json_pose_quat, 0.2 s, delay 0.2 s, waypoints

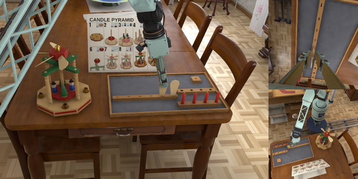R 673 -620 870, 1 -26 -97, 100 4 0, 25. Base. Camera -358 -345 1544, 82 -11 -57, -11 -99 4
{"arm": {"position": [0.673, -0.620, 0.870], "rotation": [0.096, 0.689, 0.713, -0.090], "gripper": 0.025}, "base": [0.000, 0.000, 0.000]}

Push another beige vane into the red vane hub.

{"arm": {"position": [0.673, -0.624, 0.853], "rotation": [0.098, 0.688, 0.713, -0.090]}, "base": [0.000, -0.001, 0.000]}
